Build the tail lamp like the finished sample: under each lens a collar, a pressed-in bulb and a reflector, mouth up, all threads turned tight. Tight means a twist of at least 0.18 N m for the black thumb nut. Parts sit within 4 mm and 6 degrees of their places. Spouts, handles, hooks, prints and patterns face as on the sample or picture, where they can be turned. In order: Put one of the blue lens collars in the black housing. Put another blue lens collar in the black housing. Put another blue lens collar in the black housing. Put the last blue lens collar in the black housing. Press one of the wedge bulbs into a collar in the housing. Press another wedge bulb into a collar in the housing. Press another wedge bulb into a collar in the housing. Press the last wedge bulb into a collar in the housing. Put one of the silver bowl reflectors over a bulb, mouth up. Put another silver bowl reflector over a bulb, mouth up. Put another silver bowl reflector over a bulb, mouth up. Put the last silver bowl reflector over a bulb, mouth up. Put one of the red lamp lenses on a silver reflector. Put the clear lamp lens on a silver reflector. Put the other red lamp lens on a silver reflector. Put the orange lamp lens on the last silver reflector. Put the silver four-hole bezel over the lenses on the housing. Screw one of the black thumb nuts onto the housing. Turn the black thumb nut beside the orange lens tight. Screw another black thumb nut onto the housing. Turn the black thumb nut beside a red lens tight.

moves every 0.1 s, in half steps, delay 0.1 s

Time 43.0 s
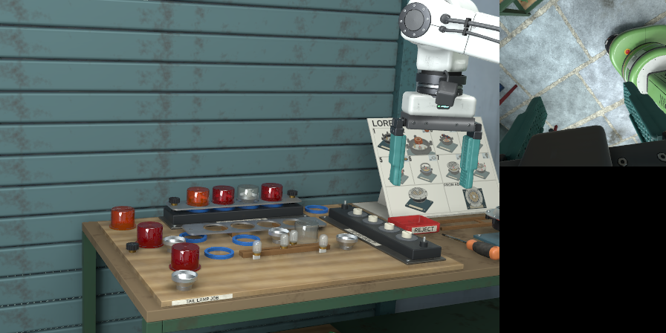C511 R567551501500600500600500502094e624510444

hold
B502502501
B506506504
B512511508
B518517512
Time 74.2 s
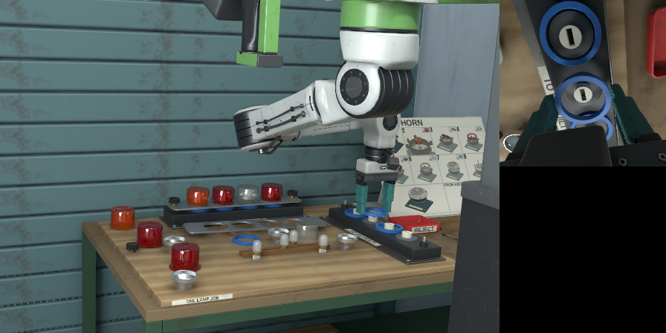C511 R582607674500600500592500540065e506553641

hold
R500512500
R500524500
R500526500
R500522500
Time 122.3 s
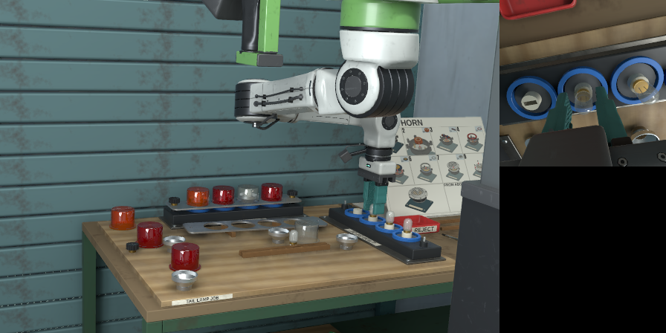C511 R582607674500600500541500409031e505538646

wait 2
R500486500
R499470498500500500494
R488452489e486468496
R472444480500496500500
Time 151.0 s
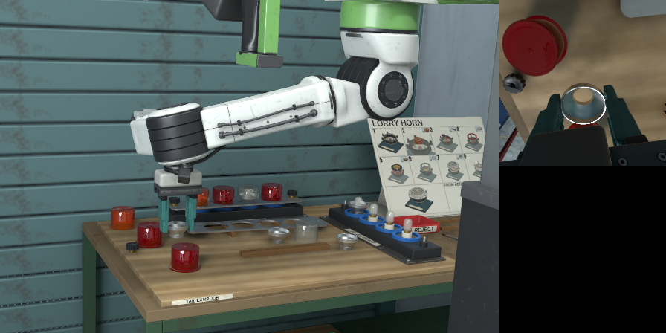C511 R467602624500600500591500540049e470538541

R587460538e485484543
R596482543e485500556
R602494543
R603494545
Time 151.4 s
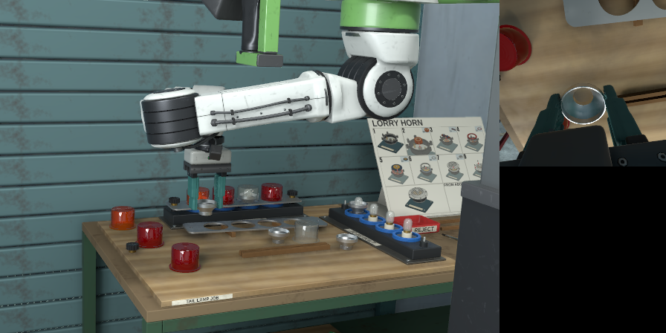C511 R484597632500600500592500540049e466537553

R602494546
R602496543e494510590
R602496543e501508601
R602494543e507508608
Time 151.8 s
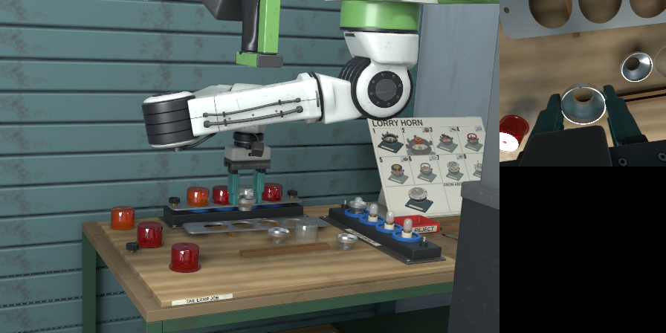C511 R506596641500600500592500540049e465540572

R602494546
R602494546
R602496543
R602496543e539510614
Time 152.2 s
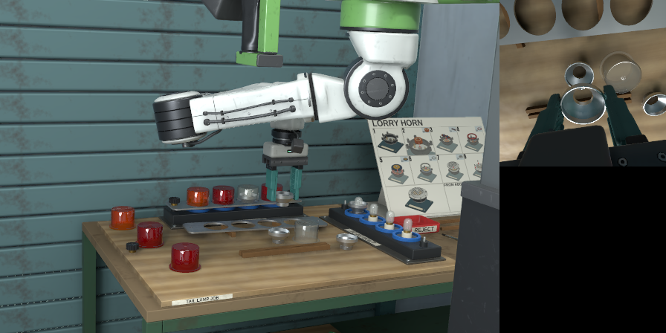C511 R528595651500600500592500540049e470543597

R601494545e547502614
R601494545e554502610
R602496543e564504606
R602496543e569502599
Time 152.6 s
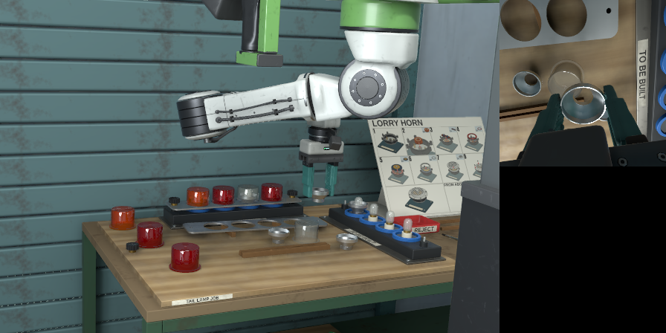C511 R550594660500600500592500540049e482543621

R601494545e573500593
R599496543e581500586
R594500540e578502573
R580506533e569502557
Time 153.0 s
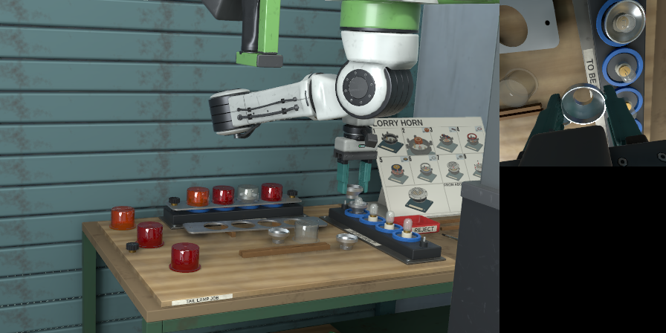C511 R572593669500600500592500540049e498543639

R552512523
R528516513
R510512505
hold
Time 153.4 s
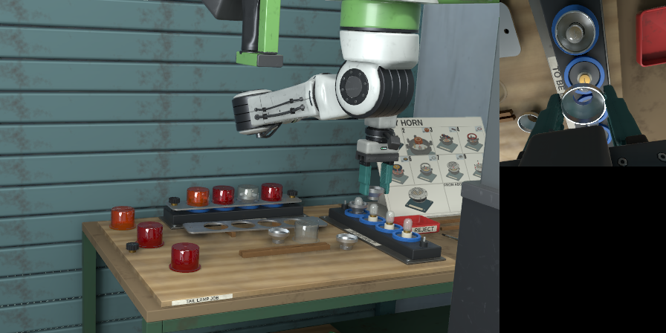C511 R582596674500600500592500540049e505544644

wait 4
R499498498
hold
hold
hold
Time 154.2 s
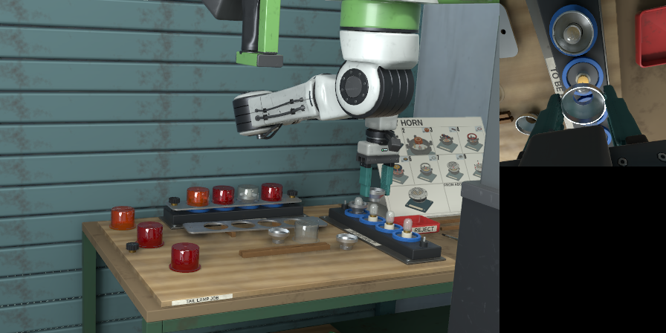C511 R582596674500600500592500540049e505544644

R500508500
R500516500
R500528500
R500536500
R500538500
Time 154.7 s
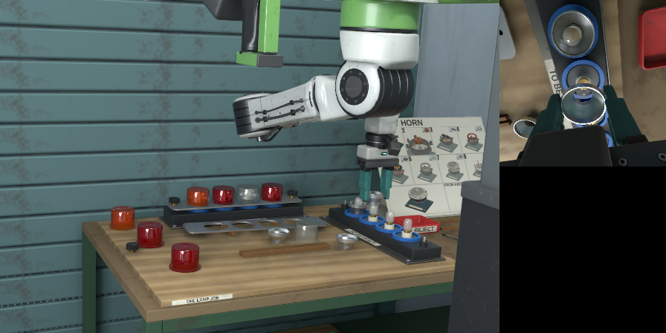C511 R582602674500600500592500540049e505548643

R500532500
R500522500
R500512500
R500504500
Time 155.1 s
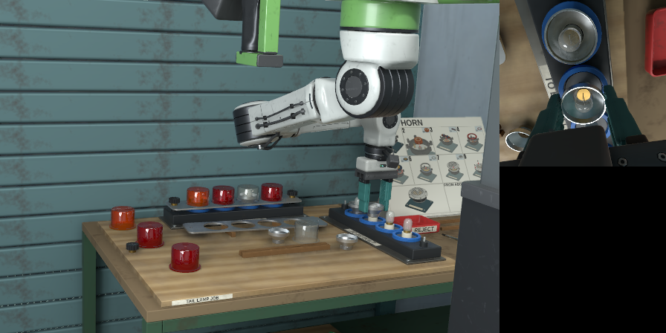C511 R581607674500600500592500540049e505551642

hold
R500500500
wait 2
R500504500
R500508500
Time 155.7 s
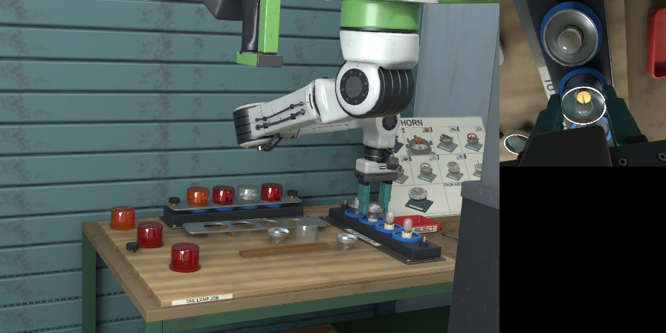C511 R581607674500600500592500540049e505551642

R502508499e501498502
R502508499
hold
hold
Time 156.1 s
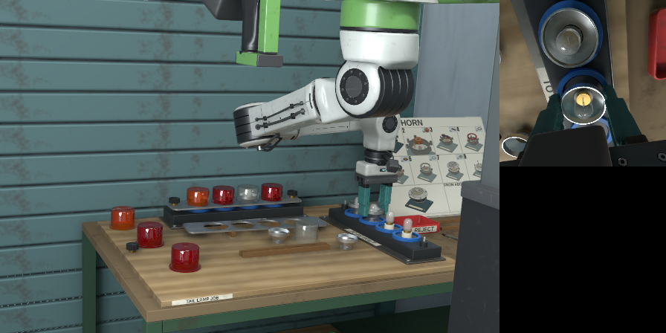C511 R582609674500600500592500540049e505551642

hold
R500500500500500500512
hold
hold
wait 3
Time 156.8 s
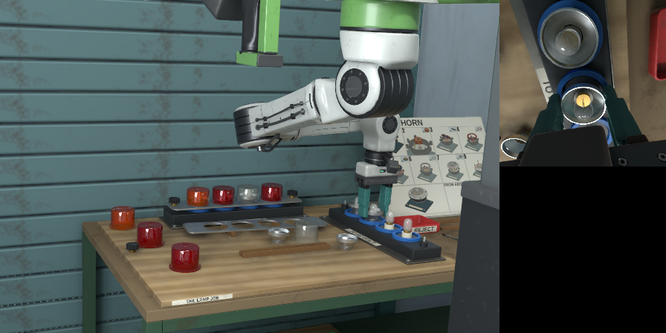C511 R582609674500600500592500540058e505551642

hold
hold
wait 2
R500486500
R499470498
